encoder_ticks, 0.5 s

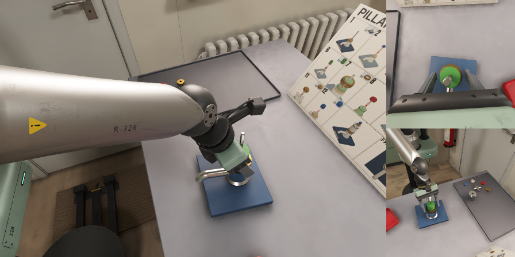R joints 40 48 48 98 -60 30 -146, 673 -57 98, 44 4 -90, 8 -100 0, 69. Torso joints 482. Base. Camera 527 -292 530, 13 63 -76, 95 -31 -9
2506,2592,2592,3166,1365,2394,382,69,482,0,0,2048

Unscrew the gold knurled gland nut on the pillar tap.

2234,2552,2352,3081,1381,2579,1058,69,482,0,0,2048
